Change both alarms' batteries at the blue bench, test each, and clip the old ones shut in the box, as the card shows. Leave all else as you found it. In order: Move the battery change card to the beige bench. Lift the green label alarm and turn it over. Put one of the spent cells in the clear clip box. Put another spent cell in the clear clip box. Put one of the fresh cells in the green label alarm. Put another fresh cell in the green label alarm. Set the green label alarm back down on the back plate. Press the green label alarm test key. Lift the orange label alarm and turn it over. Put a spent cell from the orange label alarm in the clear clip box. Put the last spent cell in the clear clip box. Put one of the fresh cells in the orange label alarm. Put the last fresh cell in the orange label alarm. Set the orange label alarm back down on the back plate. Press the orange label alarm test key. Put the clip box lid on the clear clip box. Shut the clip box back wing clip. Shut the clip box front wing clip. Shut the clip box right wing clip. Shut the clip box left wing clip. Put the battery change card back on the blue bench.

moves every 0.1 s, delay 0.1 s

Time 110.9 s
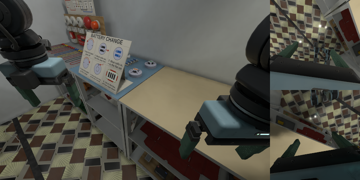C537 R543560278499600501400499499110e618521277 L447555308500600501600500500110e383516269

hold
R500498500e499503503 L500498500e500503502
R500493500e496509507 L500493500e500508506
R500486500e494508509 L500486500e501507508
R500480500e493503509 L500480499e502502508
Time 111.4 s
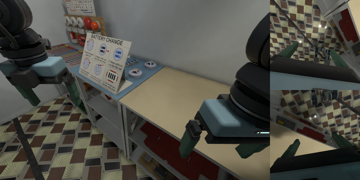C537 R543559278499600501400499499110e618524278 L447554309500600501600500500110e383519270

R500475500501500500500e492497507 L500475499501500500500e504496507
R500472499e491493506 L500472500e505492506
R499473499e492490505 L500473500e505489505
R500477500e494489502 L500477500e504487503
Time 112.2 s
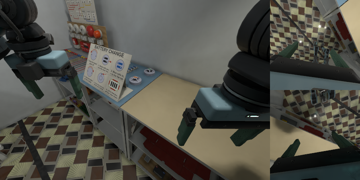C537 R543558284499600502400499499110e612538288 L447552314500600502600500500110e386532280

R500480500e497486498 L500480500e504486500
R500482500e498486497 L500482500e504488499
R500482500e499483495 L500482500e503486498
R500483500e500482493 L500484501e503484497
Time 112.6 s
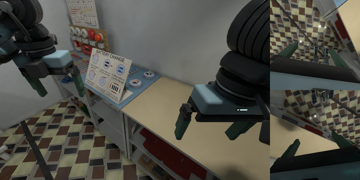C537 R543559288499600502400499499110e611542291 L447554318500600502600500500110e387536284

R500488500e502484491 L500489501e502484495
R500494501e502490492 L500495501499500500500e501488495
R500500501499500500500e501498497 L500502501
hold
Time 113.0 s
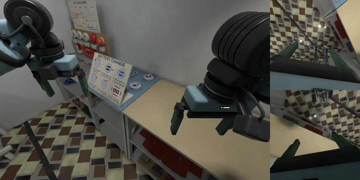C537 R543564294499600501400499499110e611545293 L447559324500600501600500500110e388539287

hold
hold
L500498499
R499500501500502500500 L495502499e496496496
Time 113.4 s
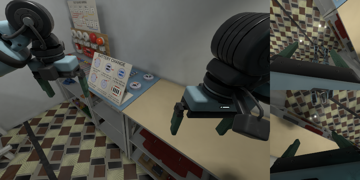C537 R543564293499600501400499499110e611545293 L447559323500600501600500500110e388539287

R495500505499506499500e499489500 L486508498e485494487
R491500508498510498495e496481501 L474515496e476493477
R487499510497514497500e492479503 L462521494e470493469
R485500512497516497497e489480504 L456525494500500500500e469498466
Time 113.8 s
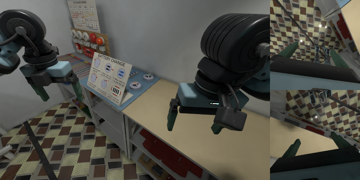C537 R540564296501600498401502511105e610541293 L439564322500600501600500500110e382537281

R485500514497517498500e488480504 L455527494e472507466
R485500514497518498497e487480503 L460525494e477511471
R485500513497518497500e487480503 L468520495499500500500
R485499513497517497497e485481503 L479512497
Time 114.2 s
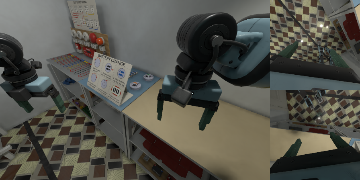C537 R533564301504600492407507536099e605532295 L421575319500600500600500500110e370539267

R485500513497517498500e485481502 L490506498
R485500514497517498497e483484503
R486500514497517497500e482491505
R485500513497517497497e482496506
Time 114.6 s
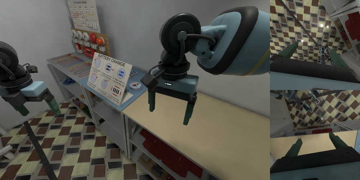C537 R526564308505599486420513559093e598524296 L417578319500600500600500500110e367541263

R484500513497517497500e482498506
R484500513497517498497e482496505
R484500513497517497500e482499505
R485500513497517497497e481499505
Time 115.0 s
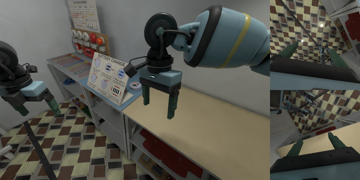C537 R520564313505598479439520577087e590522299 L417578319500600500600500500110e367540262

R484499513497517497500
R484501513497518498497
R484500513497517498500
R484500514497517497497
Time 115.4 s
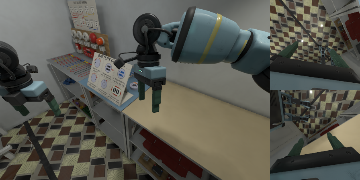C537 R512564319502596473462526589081e581522301 L417578319500600500600500500110e368541263

R484500513497517497500
R484500513497517497497
R484500514497517497500
R484501514498517497497
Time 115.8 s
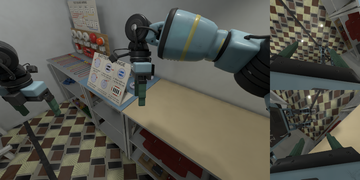C537 R505564325499594467488532594075e572523302 L417578319500600500600500500110e367541263

R484500513498517498500
R485500512497516498500
R488500510498513498500
R492500507499508499500
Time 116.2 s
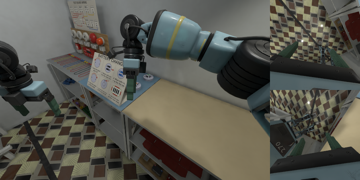C537 R499564331494593464512537592072e562524303 L417578319500600500600500500110e367541263

R496500503500504500500
R499500500500501500497
hold
R500500500
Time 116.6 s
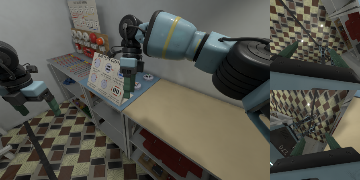C537 R497564332493593463518537591069e559524303 L417578319500600500600500500110e367541263

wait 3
B502502499
B504505497
B507508496
B510511494
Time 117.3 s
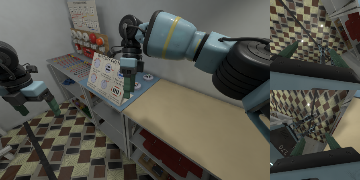C537 R497564332493593464517537591069e559524303 L417578319500600500600500500110e367541263

B512513493
B514515491
B516518490
B518520489
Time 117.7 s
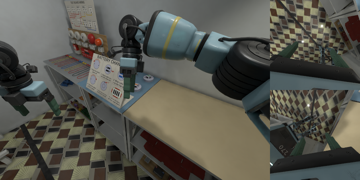C537 R497564332493593464517537591069e559524303 L417578319500600500600500500110e367541263

B520522488
B522525486
B524527485
B526528484
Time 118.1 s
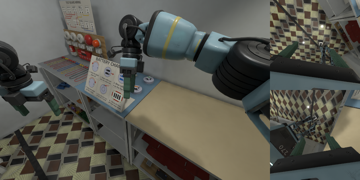C537 R497564332493593464517537591069e559524303 L417578319500600500600500500110e367541263

B527530483
B529532482
B530533481
B531535481
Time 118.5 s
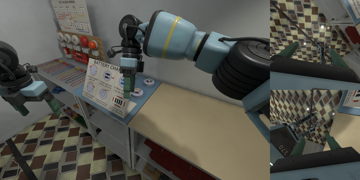C537 R497564332493593464517537591069e559524303 L417578319500600500600500500110e367541263

B532536480
B534537479
B535537479
B535538479
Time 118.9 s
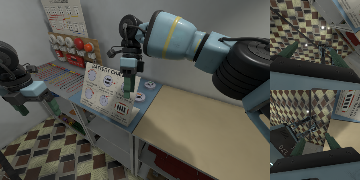C537 R497564332493593464517537591069e559524303 L417578319500600500600500500110e367541263

B535538478
B535539478
B535539478
B535539479
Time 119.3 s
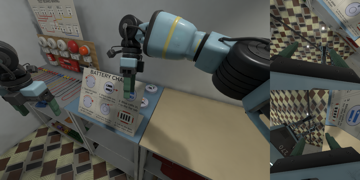C537 R497564332493593464517537591069e559524303 L417578319500600500600500500110e367541263

B535538479
B535538479
B535537479
B534536479
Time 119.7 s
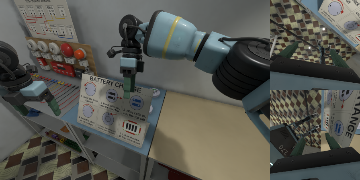C537 R497564332493593464517537591069e559524303 L417578319500600500600500500110e368541263

B532535480
B531534481
B530533481
B528532482
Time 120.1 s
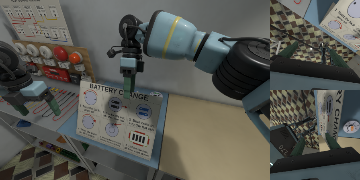C537 R497564332493593464517537591069e559524303 L417578319500600500600500500110e368541263

B527530483
B526528484
B524526486
B521524487
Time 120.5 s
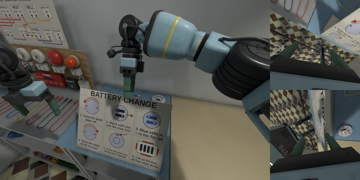C537 R497564332493593464517537591069e560524303 L417578319500600500600500500110e368541263

B519522488
B517520489
B516517490
B514515492
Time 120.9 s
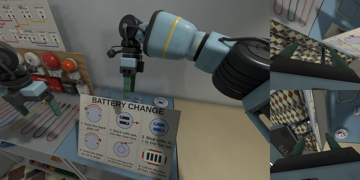C537 R497564332493593464517537591069e560524303 L417578319500600500600500500110e368541263

B511512493
B508509494
B506507496
B504505498
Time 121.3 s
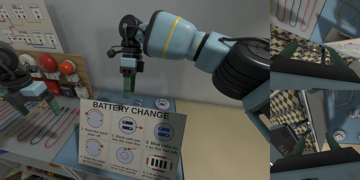C537 R497564332493593463517537591069e560524302 L417578319500600500600500500110e368541262

hold
hold
hold
R501509494
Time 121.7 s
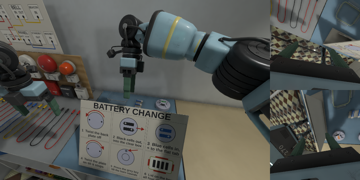C537 R497564332493593464517537591069e560524302 L417578319500600500600500500110e368541263

R501520490
R502528487
R502531485
R501530485
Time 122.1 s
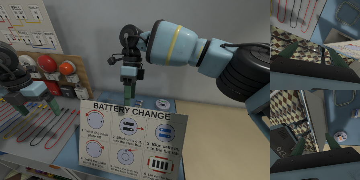C537 R497572328493593464517537591069e564527304 L417578319500600500600500500110e368541263

R499525488
R498520492
R499515495
R500508497
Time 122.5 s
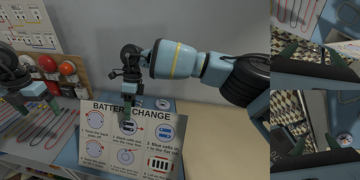C537 R497583323493593464517537591069e568533305 L417578319500600500600500500110e367541263

hold
hold
R499500500500500500460
R499500500500500500460
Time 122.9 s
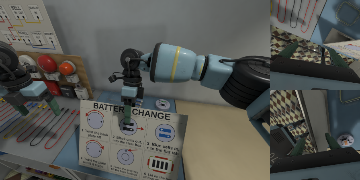C537 R497585322493593464517537591069e569534305 L417578319500600500600500500110e367541263

R500500500499500500460
R500500500500500500460
R500500500500500500468
hold
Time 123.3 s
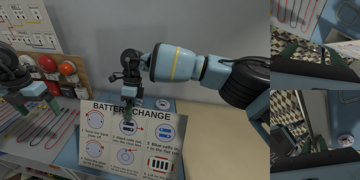C537 R497585322493593463517537591021e569534305 L417578319500600500600500500110e367541263

hold
hold
R500490500
R500478500
R500466500
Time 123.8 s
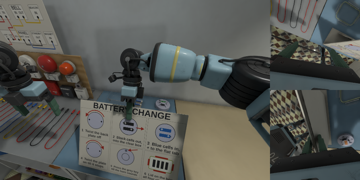C537 R497584322493593463518537591020e569533305 L417578319500600500600500500110e367541263

R504461499500499500500
R519466498500495500500e512481495
R535477497499491501500e525486495
R547489496499488501500
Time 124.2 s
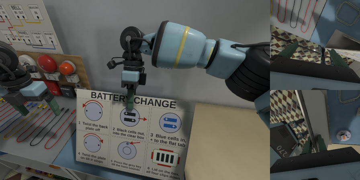C537 R501569321495593464514537592020e570525303 L417578319500600500600500500110e368541263

R553496495500487500500
R554499495499487500500e540496490
R553499495499486500500e539492486
R553499495499486500500e536489484
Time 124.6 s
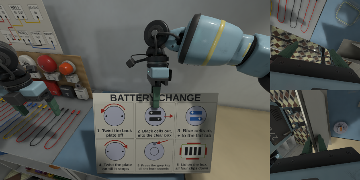C537 R523566319501593463496537593020e587523300 L417578319500600500600500500110e367541262

R554499495499487500500e535487481
R554500495499487500500e534487479
R553498495500487500500e531485477 Le500496499
R553499495499487500500e530489476
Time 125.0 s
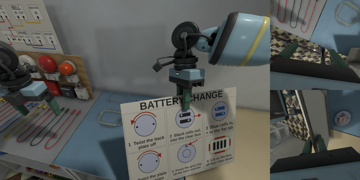C537 R546567318509593464476537590020e603519292 L417578319500600500600500500110e367541263

R553499495499487499500e528490475
R553498495500486499500e528495475
R553498495499486500500e529503476
R553499496499487500500e528508477
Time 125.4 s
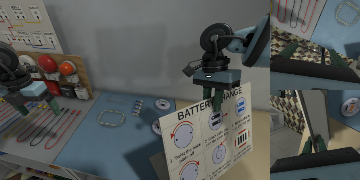C537 R570567316517593467458537583020e617514281 L417578319500600500600500500110e367540262

R553499496499487500500e527508475
R553500496499487500500
R553499496500487500500
R553499495500487499500
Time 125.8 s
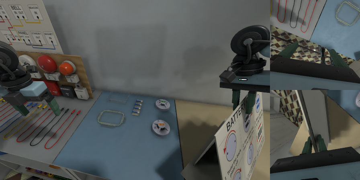C537 R593567314523593471441537572020e629519270 L417578319500600500600500500110e367540262

R553498496499487499500e520511473
R553498496499486500500e517508473
R553499496500486500500e515508474
R553498496500487499500e514510474
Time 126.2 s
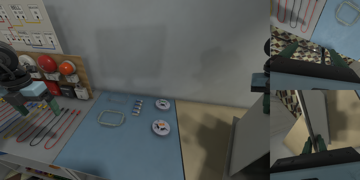C537 R617567312529593477427537558020e638524258 L417578319500600500600500500110e367540262

R553498496500487499500e512512477
R553499497499487500500
R552501497499487500500
R547510497500486499500
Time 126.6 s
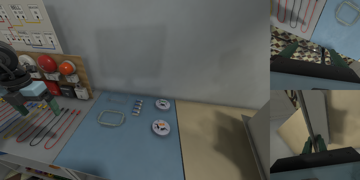C537 R640567310532593483416536541020e644530247 L417578319500600500600500500110e367540262

R538520498501485499500
R522526500500487499500
R507525501500491499500
R500515501
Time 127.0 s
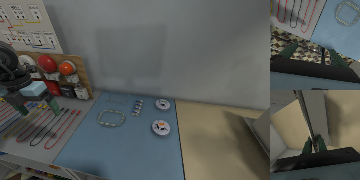C537 R656575309536593491410537522020e647538239 L417578319500600500600500500110e367540263

hold
hold
hold
hold
R499508501499500499500
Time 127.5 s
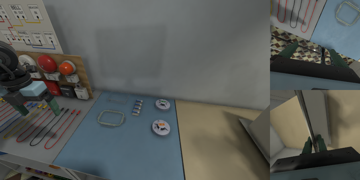C537 R656579309536593493409537519020e648539238 L417578319500600500600500500110e367540262

R499515502
R500515501499499499500
R500512500500499499540
R500507499500500500540
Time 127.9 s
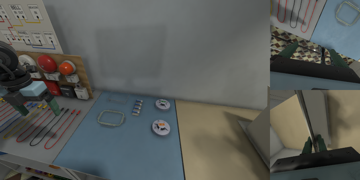C537 R656584310537593492409538518020e648540238 L417578319500600500600500500110e367540262

R500502500500500500540
R500500500500500500532
hold
hold
